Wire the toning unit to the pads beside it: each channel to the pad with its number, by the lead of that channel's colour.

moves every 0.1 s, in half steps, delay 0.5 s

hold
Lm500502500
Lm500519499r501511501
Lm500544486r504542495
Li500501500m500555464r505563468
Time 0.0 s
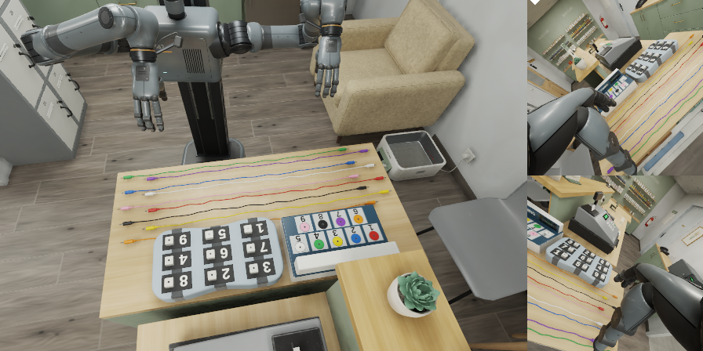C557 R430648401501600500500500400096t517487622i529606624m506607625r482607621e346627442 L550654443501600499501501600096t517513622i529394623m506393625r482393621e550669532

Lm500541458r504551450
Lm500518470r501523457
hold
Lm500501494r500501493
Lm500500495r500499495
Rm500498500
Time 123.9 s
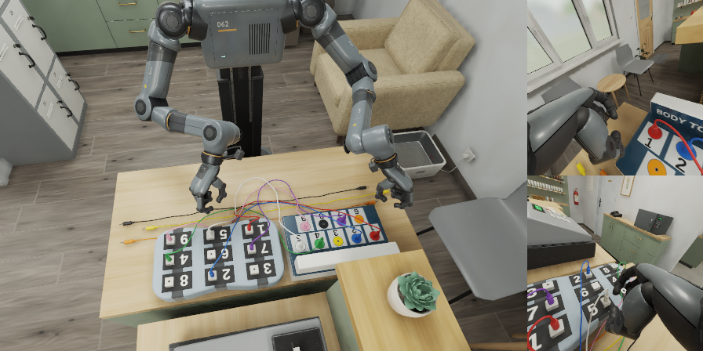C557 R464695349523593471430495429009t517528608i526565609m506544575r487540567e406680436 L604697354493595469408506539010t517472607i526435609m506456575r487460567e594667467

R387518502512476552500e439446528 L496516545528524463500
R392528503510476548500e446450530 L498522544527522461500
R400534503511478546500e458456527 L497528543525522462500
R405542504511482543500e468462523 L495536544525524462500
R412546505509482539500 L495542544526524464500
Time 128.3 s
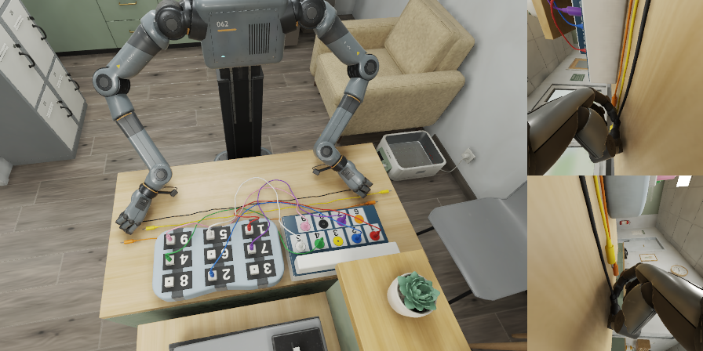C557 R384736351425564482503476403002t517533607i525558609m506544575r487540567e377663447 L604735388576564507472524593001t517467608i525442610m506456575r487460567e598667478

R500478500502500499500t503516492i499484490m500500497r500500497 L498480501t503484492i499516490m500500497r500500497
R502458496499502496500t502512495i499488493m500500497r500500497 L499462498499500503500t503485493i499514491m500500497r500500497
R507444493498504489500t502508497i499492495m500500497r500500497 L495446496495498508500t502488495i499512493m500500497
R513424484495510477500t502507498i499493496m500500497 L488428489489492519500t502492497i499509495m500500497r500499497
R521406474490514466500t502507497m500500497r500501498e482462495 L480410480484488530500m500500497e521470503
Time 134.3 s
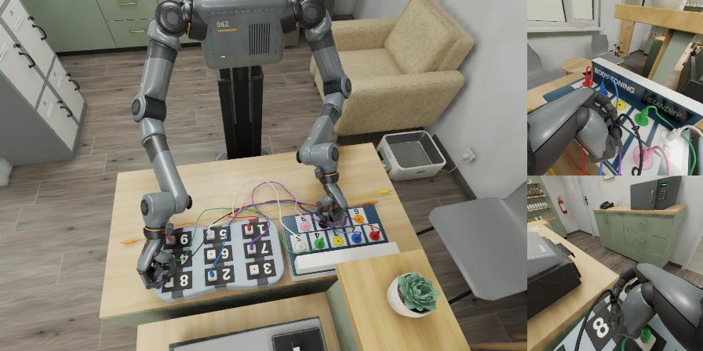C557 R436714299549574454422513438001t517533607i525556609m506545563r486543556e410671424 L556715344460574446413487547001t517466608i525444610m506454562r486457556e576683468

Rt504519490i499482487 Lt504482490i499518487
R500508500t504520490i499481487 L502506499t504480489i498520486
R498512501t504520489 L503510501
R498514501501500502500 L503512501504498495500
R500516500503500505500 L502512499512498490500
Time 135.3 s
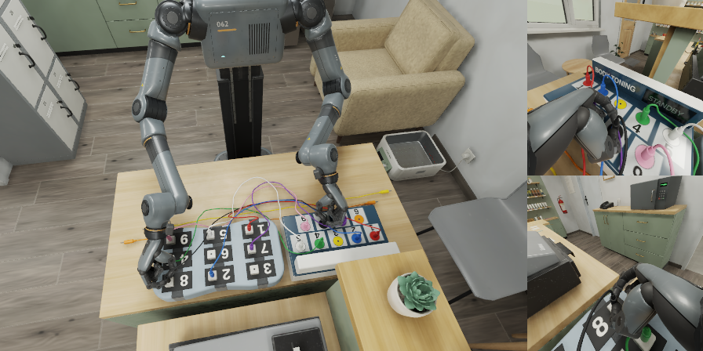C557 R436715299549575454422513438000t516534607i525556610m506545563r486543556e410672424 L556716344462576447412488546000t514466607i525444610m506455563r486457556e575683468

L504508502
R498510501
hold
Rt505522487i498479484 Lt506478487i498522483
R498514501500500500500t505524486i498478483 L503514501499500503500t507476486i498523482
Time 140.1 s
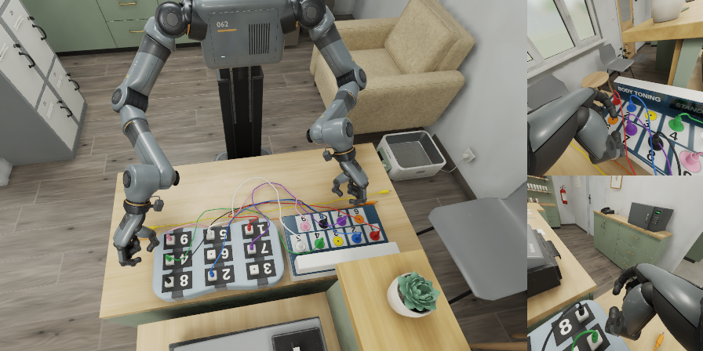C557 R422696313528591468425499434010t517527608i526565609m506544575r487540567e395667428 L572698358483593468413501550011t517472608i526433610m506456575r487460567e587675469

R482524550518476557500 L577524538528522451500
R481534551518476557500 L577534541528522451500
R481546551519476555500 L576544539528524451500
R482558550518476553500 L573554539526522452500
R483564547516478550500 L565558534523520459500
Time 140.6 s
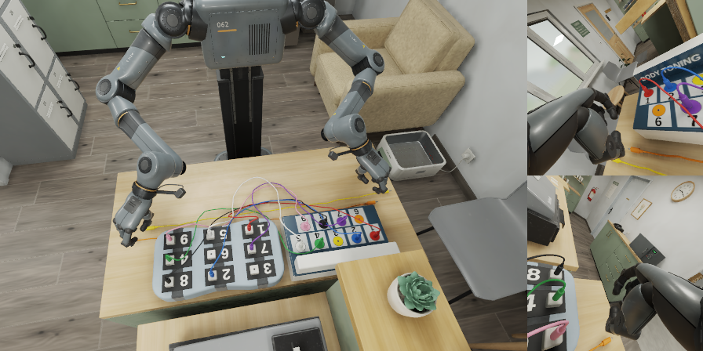C557 R414698328480597484450476417010t517528608i526565609m506544575r487540567e385660432 L596699370525597494433522571010t517472608i526435609m506456575r487460567e600662475

R487554535511484538500 L547548524516514470500
R493540522506490524500 L529534515510510482500
R495524510505496511500 L514520507505506490500
R497514507503498505500e501498497 L508512505
R499506503
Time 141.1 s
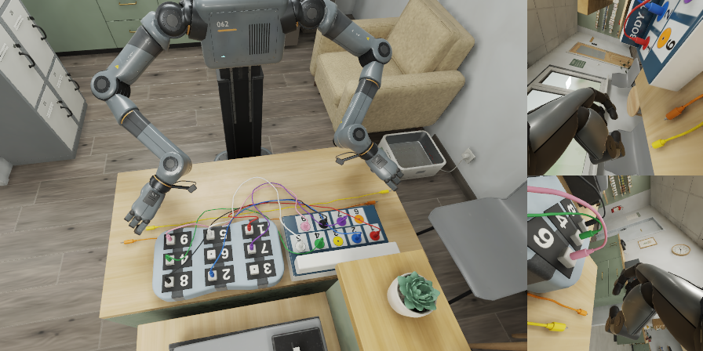C557 R407709342436576489485474405010t517528608i526565609m506544575r487540567e381658435 L618710381566575507462526589010t517472608i526435609m506456575r487460567e606655481

L501502502500500500500
R500500500500500500500
hold
hold
R501520502500498500500 L500518500
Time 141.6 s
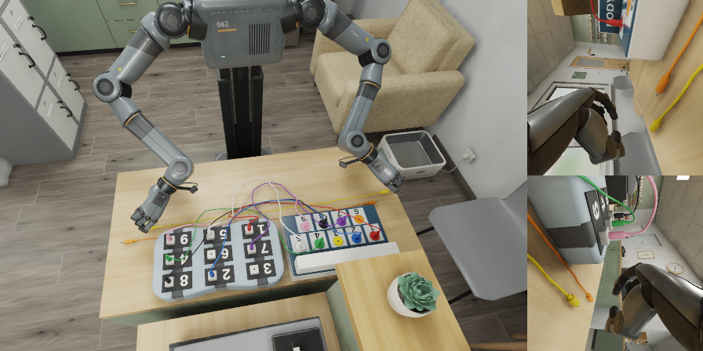C557 R405717346425564488496477403010t517528608i526565609m506544575r487540567e382660436 L624716384576564507472523593010t517472608i526435609m506456575r487460567e606656483

R499540503500496500500 L500538500e492514491
R499550503500494500500 L500548500e490518488
R501550502500494500500 L502548499
R499546503500496500500 L501546502
R499538503500496500500 L501536502500498500500
R499530503 L501530502
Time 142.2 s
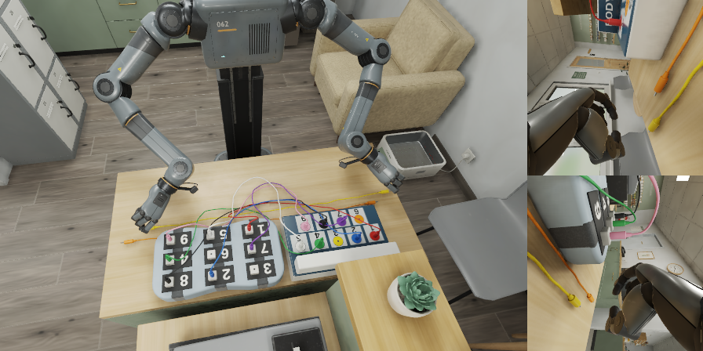C557 R405719346425564487497477403010t517528608i526565609m506544575r487540567e382661436 L624718384576564507472523593010t517472608i526435609m506456575r487460567e605657483

R500524500 L500524500
R500520500 L500520500
R500518500 L497516499500502500500
R500510500 L500508500
Lt501500500
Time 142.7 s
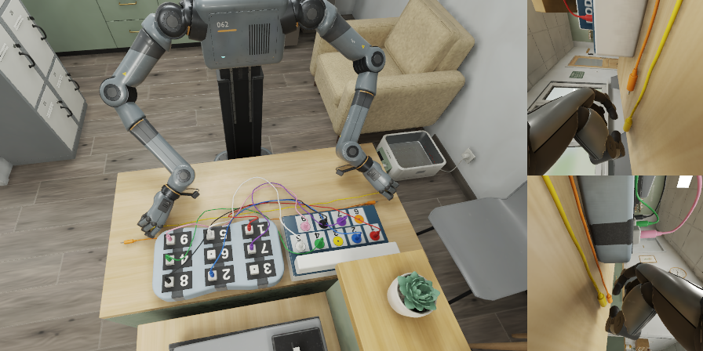C557 R405731347425564484501477403010t517528608i526565609m506544575r487540567e385665437 L625731385576564508471523593010t517472608i526435609m506456575r487460567e602662480

L500504500
hold
Rt502501501i500497500 Lt502498501i500503500
Rt501504501i499495500 Lt501496501i499505500
L500502500
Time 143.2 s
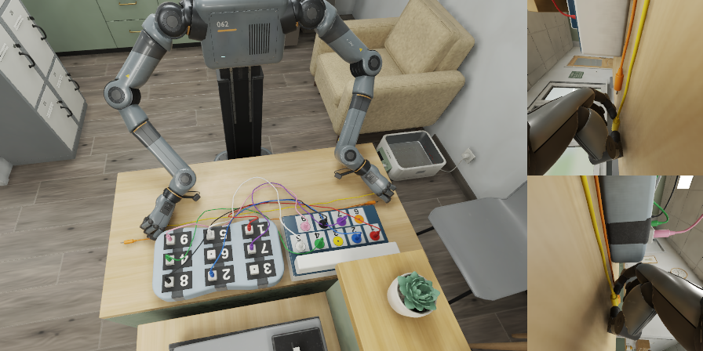C557 R405736347425564484502477403009t516529607i526565609m506544575r487540567e387667437 L625735385576564508471523593009t516472607i526435609m506456575r487460567e600665479

Rt501503500i500495500 Lt501497500i499505500
R500504500500500500500i500495500 Li500506500
Rt501502500i500495500 Lt500498500
R499504503t500503500i499494500 Lt500497500i499506500
Rt500499499i500499499 Lt501500499i500502498
Rt501501498i500497498m500500499r500500499 L501504502t501498498i500504497m500500498r500500498
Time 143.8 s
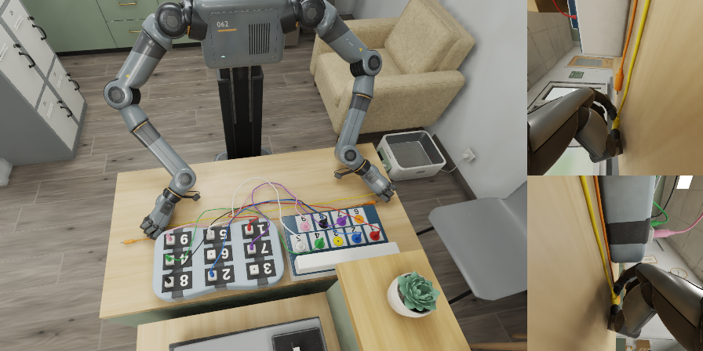C557 R405736347425564483502477403004t517532608i525561609m506544575r487540567e387667437 L625735385576564507471523593004t517468608i525439609m506456575r487460567e600665479

Rt501504498i500496497m500500497r500500497 Lt501497497m500500497r500500497
Lt501495498i500505498m500500497
Ri499495498m500500497r500500497 Lm500500497r500500497
R499496503t501509496i499490495m500500497r500500497 L499494503t501491496i499510495m500500497r500500497
R501484502t502515493i499485491m500500497r500500497e491486497 L499484503t502485493i499515491m500500497r500500497
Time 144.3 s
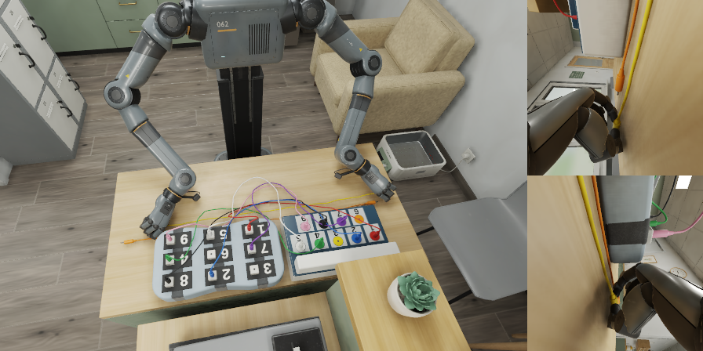C557 R405736347425564483502476403002t517532608i525558609m506544575r487540567e387667437 L625735384576564507471524593001t517467608i525443609m506456575r487460567e600665479

R506462498498502497500t502514494i499486492m500500497r500500497 L499466498499498503500t502486493i499514491m500500497r500500497
R513444494497504492500t502509496i499490494m500500497r500500497 L494450494497496507500t502490496i499510494m500500497r500500497
R527428490495508482500t502506497i499492495m500500497 L486430485489492517500t503493497i500508495m500500497e519470504
R543410482492512469500m500500497r500501498 L474412474482488528500m500500497r500499498
R556404476491514461500t503507497m500500497r500501498 L465404465478484536500m500500497r500499498
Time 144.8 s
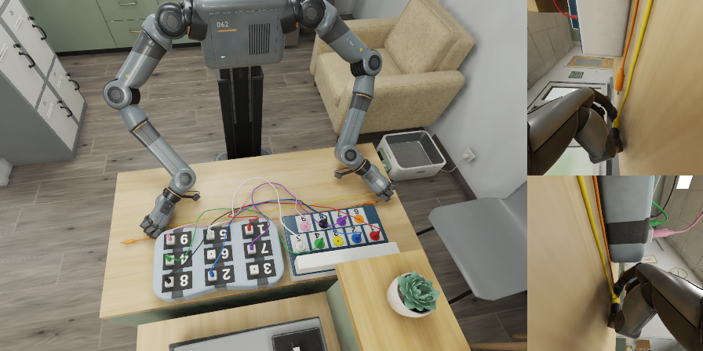C557 R405735347425564484502477403000t517534607i525557609m506544570r487540562e386667438 L625734385576564508471523593000t517466607i525443609m506456570r487459562e600665480

R564402473489518457500m500501498e510490479 L459404462476482540500m500499498
R573412469487520454500 L453416457473480544500r500499499
R584428464486520449500m500501499r500502499 L448436450472480545500
R594448461487520447500 L445456448473480546500e484516472
R597466458486522445500 L442470447471480547500e480522470
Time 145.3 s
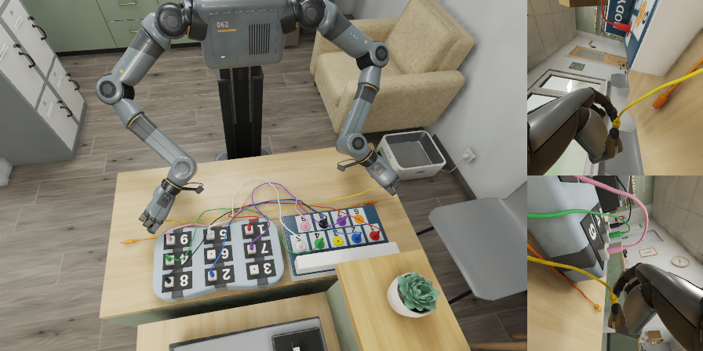C557 R413716344437576485490473404000t516534607i525557609m506544565r487541558e383662436 L620716380564577505461527588000t516466607i525443609m506456565r487459558e604658481

R598482460484522446500t502509496i499491494 L442484447470480546500t502491497i499509495r500499500e474530471
R603492460484522446500t502511495i499489493 L441490446470480546500t502489495i499511493
R600500459484522446500t503513494i499487492e571522480 L442494447470480546500t503488494i499512492
R600502459483522444500t504515493i499486491e570518486 L440500448470480548500t503486493i499514491
R601502458483520444500t504516491i499484489e570518490 L439502447470480548500t504484492i499516489
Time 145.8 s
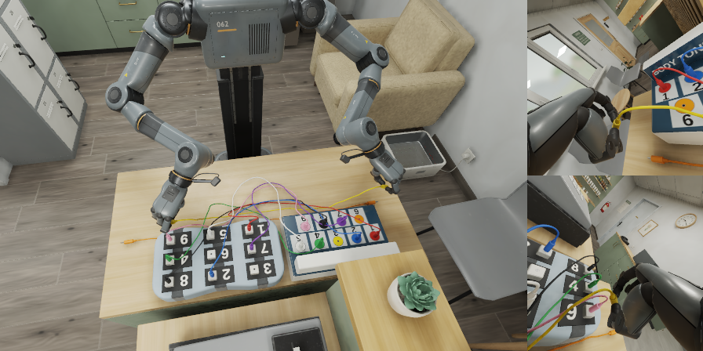C557 R437697334476596483459474412001t517534607i525557609m506545563r486543556e392664429 L604698367527596491434525571001t517466607i525443609m506455564r487458557e603658476

R601502461484520446500t504517491e571514492 L439502447472480545500t504483491
R591502464486518452500t504518491i498482488e565510494 L444502451474482541500
R574502471488514460500e554506496 L452502460477486534500i499517488
R552502481491510472500e538502497 L465502472484490523500t505484492i499516489
R531500489494506483500 L477500484490494514500t504488495i499513492m500500499r500500499
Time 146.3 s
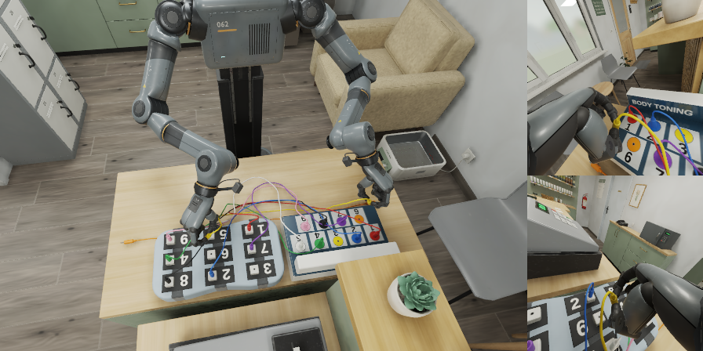C557 R467696322522593469432492427000t516534607i525557609m506545563r486543556e411671423 L587697351487593465414507551001t516466607i525443609m506455564r486457557e594668469

R516498495t505514494i499486491 L488498493495496508500t504493497i500509495
R503500498499502498500t504509496i499490494m500500499 Li499508495
L500500500
hold
Rm500500501
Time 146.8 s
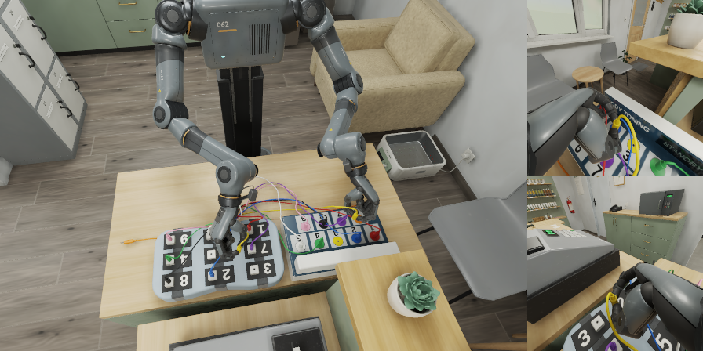C557 R488696314548576456423512437000t514535607i525557610m506545563r486543556e428673421 L574697339466576444409488539000t516466607i525443609m506455564r486457557e583675464

hold
R505500497 L493496493
R519506485 L478488474
R528516477 L468494461
R527528475 L468516461
R521536481 L477538472
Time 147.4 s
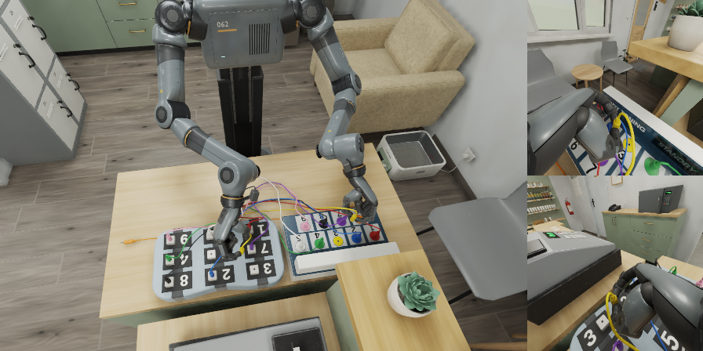C557 R489696313549575454422513438000t515535607i525557610m506545562r486543556e429673420 L573697339465574443409487538001t517466607i525443609m506455563r486457556e582676463

R515540490t504510496i499489494 L490550488
R508538497t504509496i499490494 L498554501
R503528501 L501544504
R500520500 L501530502t501491497i499509495
R497514499 L498518501t501491496i499510494m500500501r500500501e502500503
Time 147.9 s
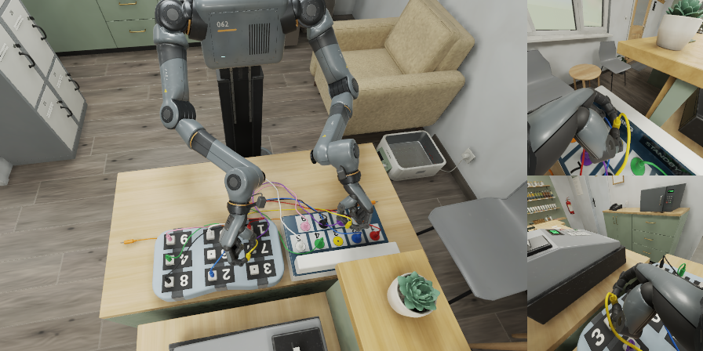C557 R494700309549575455422513438000t515535607i525557610m506545563r486543556e435670418 L567697332465575443409486538001t517466607i525443609m506455563r486457556e577675456

R500506500 L498510501t502489495i499512493
L501506502t503487494i499513492
L503504501498500501500t504485493i499515491
R500500500 Lt504483492i499517489
Lt504481490i499518487
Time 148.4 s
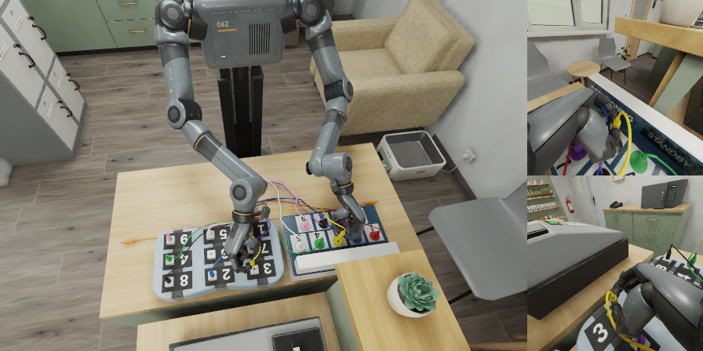C557 R496709308549575454422513438000t515534607i525557610m506545563r486543556e440670418 L566709330465574443409487539001t517466607i525443609m506455563r486457555e573677456

hold
Li499519487
hold
hold
R506506501 L502508499
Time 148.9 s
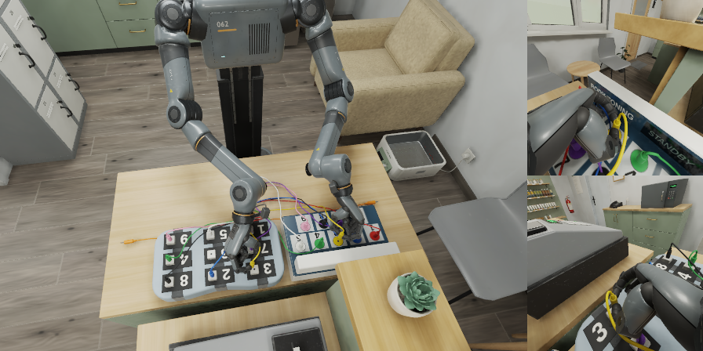C557 R496710308549575454422513438000t515534607i525557610m506545563r486543556e440670418 L566710330465574443409487539000t516466608i525444610m506455564r486457556e574677456

R510512501499498498500 L502514496
R510512501 L502514496498500501500
R506510498 L499514496
R503508498 L499514498
R502508499 L500514500
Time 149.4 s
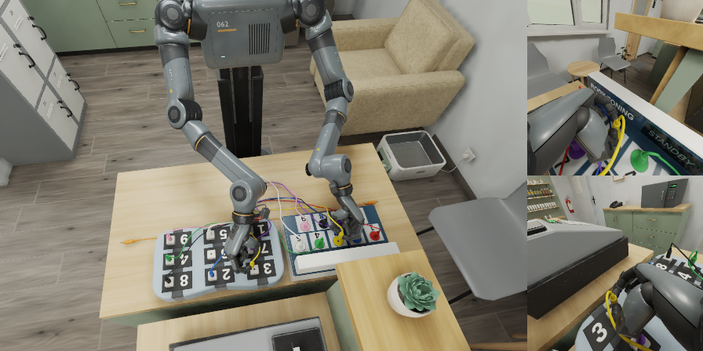C557 R496710308549575454422513438000t515534607i525557610m506545563r486543556e440670418 L566710330465574443409487539000t514465607i525444610m506455564r486457556e574677456

R501510497 L500516500
R499510498 L500516500
R502508499 L501516502
R502506499 L501516502
Rt503511495i499488493
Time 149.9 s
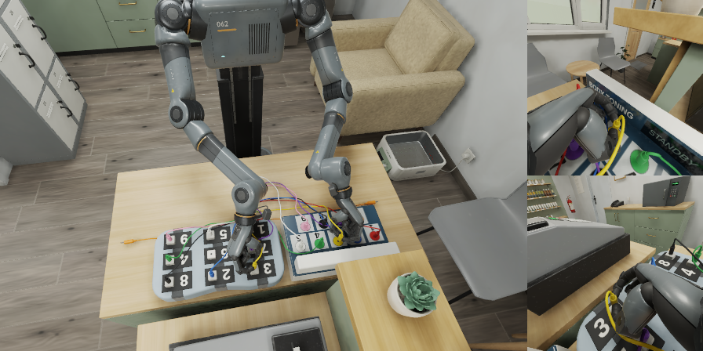C557 R498712308550574455423513438000t515534607i525557610m506545563r486543556e442670419 L566713329465574443409487539000t514465607i525444610m506455564r486457556e573677455

R502504499t503509496i499490494
hold
Rt503510495i499489493
Rt503512494i499487492
Rt504514493i499485490 L503508501
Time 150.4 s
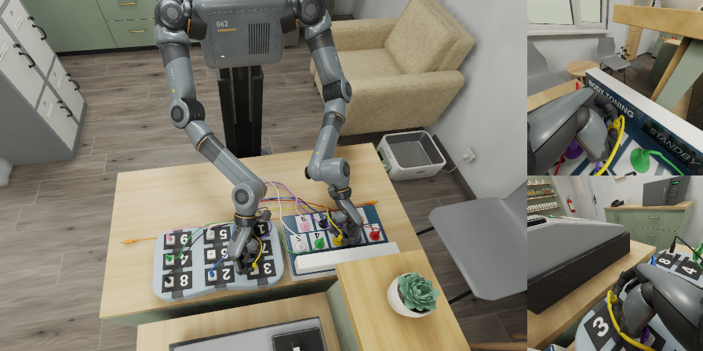C557 R498714308550574454423513438000t515534608i525557610m506545563r486543556e442670419 L566714329465575443409487539000t514465607i525444610m506455564r486457555e572677455

Rt504516492i499484489 L503500501
Rt505518491i499482488 L501496502
Rt505519490i498481487 L501496502
L501498502
L498500501
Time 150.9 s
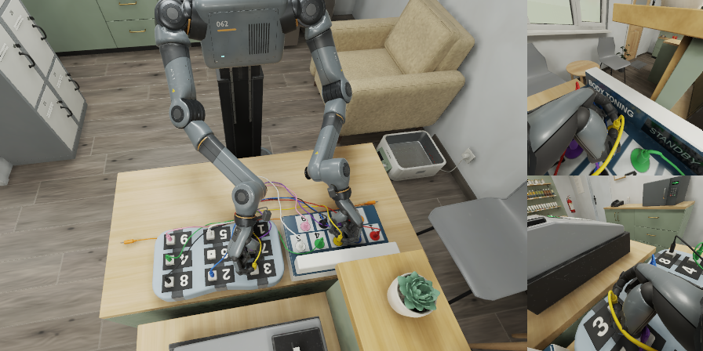C557 R498714308550574454423513438000t515534607i525557610m506545563r486543556e442670419 L565714329465575443409487539000t514465607i525444610m506455564r486457555e572677455

L497504502
L498510501
L500512500
L500512500
L501512502
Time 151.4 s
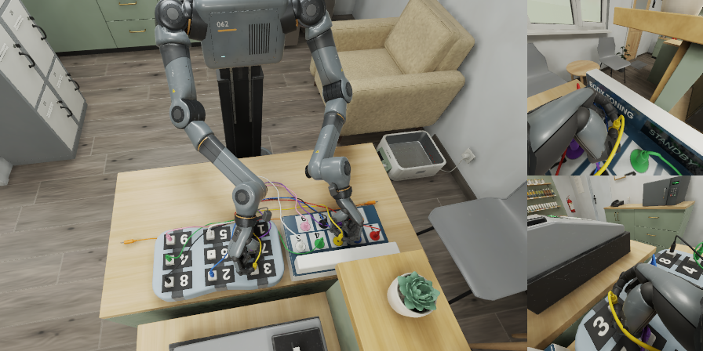C557 R498714308550574454423513438000t514535607i525557610m506545563r486543556e442670419 L566712329465574443409487539000t514465607i525444610m506455564r486457556e573677455

hold
hold
hold
hold
L502504499
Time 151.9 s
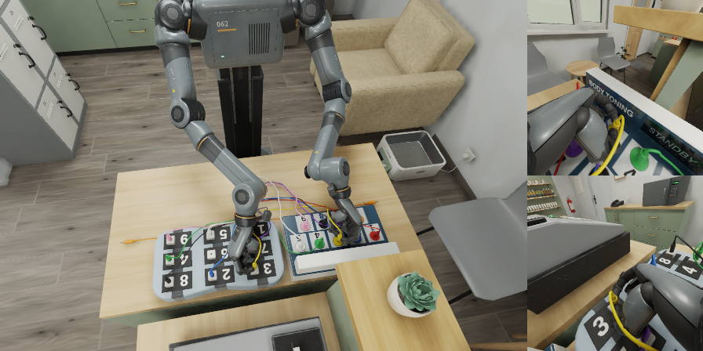C557 R498714308550574454423513438000t514535607i525557610m506545563r486543556e442670419 L565713329465574443409487539000t514465607i525444610m506455564r486457555e572678455

L502500499
L500498500
L503496501
L505498497
L506500494
L503506493
